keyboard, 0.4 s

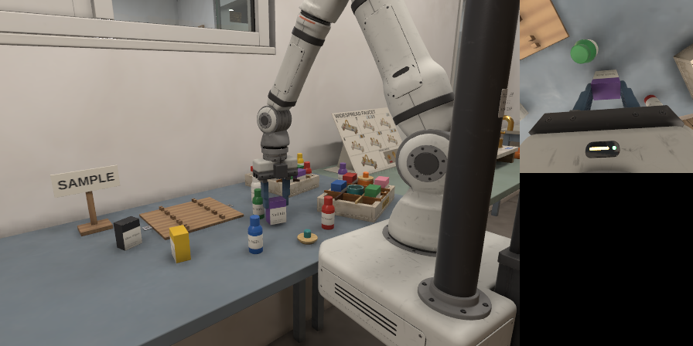R 33 304 844, 0 100 0, 94 0 35, 47. Base. Camera 368, -1 25 97, 100 3 0

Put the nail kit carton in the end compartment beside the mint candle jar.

> d24 r62 w7 e13 x10
